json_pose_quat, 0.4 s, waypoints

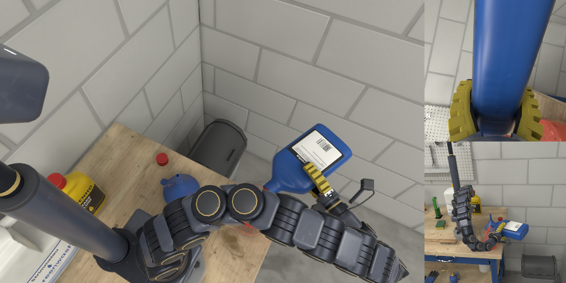R 323 -197 198, 47 88 1, 10 -5 -99, 53. Camera -33 -134 833, 44 25 -86, 49 -87 0
{"arm": {"position": [0.323, -0.197, 0.198], "rotation": [0.677, -0.693, 0.133, -0.211], "gripper": 0.053}}

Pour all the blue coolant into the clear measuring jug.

{"arm": {"position": [0.322, -0.196, 0.199], "rotation": [0.674, -0.695, 0.126, -0.217], "gripper": 0.043}}
